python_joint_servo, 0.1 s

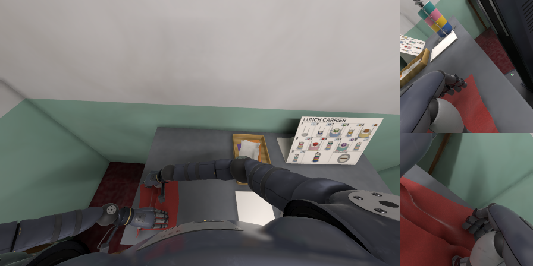R joints 37 -2 -93 66 38 -32 3, 344 201 16, 1 3 -100, 22 98 3, 50, tips 15 14 125, 21 79 126, 4 79 125, -12 80 122, -27 82 109. L joints 29 63 -101 104 122 -22 -114, 172 196 23, -4 -17 -98, 22 96 -18, 93, tips 15 7 124, 21 -101 126, 4 -101 126, -13 -101 122, -27 -99 105. Torso joints 863. Base. Head -9 54. Camera 121 -12 784, 58 -9 -81, -15 -99 0
right.servo_j([0.653, -0.041, -1.628, 1.156, 0.671, -0.564, 0.044])
right.gripper.move(0.050)
right.move_thumb(0.015, 0.014, 0.125)
right.move_index(0.021, 0.079, 0.126)
right.move_middle(0.004, 0.079, 0.125)
right.move_ring(-0.012, 0.080, 0.122)
right.move_little(-0.027, 0.082, 0.109)
left.servo_j([0.511, 1.103, -1.761, 1.810, 2.122, -0.380, -1.985])
left.gripper.move(0.093)
left.move_thumb(0.015, 0.007, 0.124)
left.move_index(0.021, -0.101, 0.126)
left.move_middle(0.004, -0.101, 0.126)
left.move_ring(-0.013, -0.101, 0.122)
left.move_little(-0.027, -0.099, 0.105)
torso.move(0.863)
base.move(0.000, 0.000, 0.000)
head.move(-0.150, 0.950)

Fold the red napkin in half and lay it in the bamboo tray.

right.servo_j([0.651, -0.042, -1.631, 1.143, 0.676, -0.553, 0.036])
right.gripper.move(0.053)
right.move_thumb(0.014, 0.011, 0.125)
right.move_little(-0.027, 0.081, 0.109)
left.servo_j([0.481, 1.110, -1.720, 1.785, 2.169, -0.414, -2.045])
left.gripper.move(0.096)
left.move_thumb(0.017, 0.013, 0.123)
left.move_index(0.021, -0.102, 0.126)
left.move_middle(0.004, -0.102, 0.126)
left.move_ring(-0.013, -0.103, 0.122)
left.move_little(-0.028, -0.101, 0.104)
head.move(-0.150, 0.947)
